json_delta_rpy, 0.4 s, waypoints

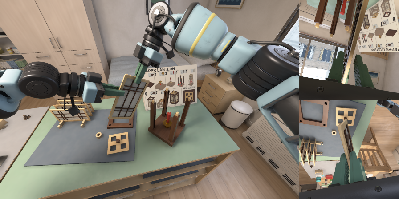R 517 38 388, -24 43 -87, -87 -49 0, 5. L 479 103 361, 43 -76 -50, 87 50 -1, 20. Base. Camera 147 -2 608, 75 -2 -66, -2 -100 0

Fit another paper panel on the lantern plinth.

{"right": {"position": {"x": 14.9, "y": -37.0, "z": 41.0}, "rotation": {"roll": -3.0, "pitch": -11.9, "yaw": 22.7}, "grip": 0.00}, "left": {"position": {"x": 16.4, "y": 101.9, "z": -22.1}, "rotation": {"roll": 14.9, "pitch": 2.8, "yaw": -3.6}, "grip": 0.24}, "base": {"forward": 0.0, "left": 0.1, "turn_left": 0.0}}
